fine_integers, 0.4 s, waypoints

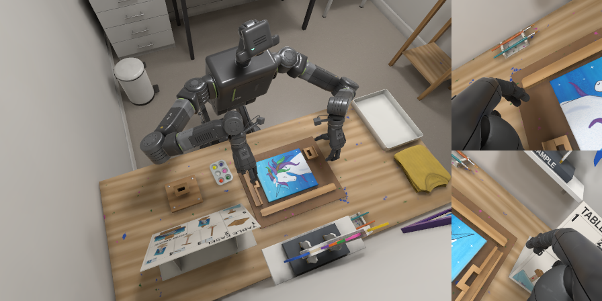R 453 -168 219, 0 1 -100, 100 0 0, 96, tips 15 -12 123, 23 106 124, 6 106 125, -10 40 66, -22 39 60. L 492 200 144, -13 -13 -98, -99 -3 14, 88, tips 15 5 125, 24 -98 126, 6 -100 125, -10 -40 66, -21 -39 60. Base. Camera 754 -391 1145, -39 17 -90, 41 91 -1
45324,-16779,21924,-22174,-22135,-154,9600,1505,-1229,12298,2325,10551,12430,612,10630,12534,-975,4024,6639,-2168,3905,6005,49196,19999,14446,21262,-20523,-39,8840,1507,476,12459,2383,-9750,12551,587,-9978,12524,-965,-4010,6566,-2091,-3904,5980,0,0,0

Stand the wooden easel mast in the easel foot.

45159,-17143,21924,-22224,-22009,-502,9600,1492,-1200,12307,2312,10562,12425,593,10631,12533,-975,4047,6650,-2128,3971,6079,54427,12148,12446,21174,-20386,19,7362,1521,-317,12448,2375,-8973,12546,585,-9216,12524,-968,-4067,6642,-2123,-3973,6077,-6,0,-1
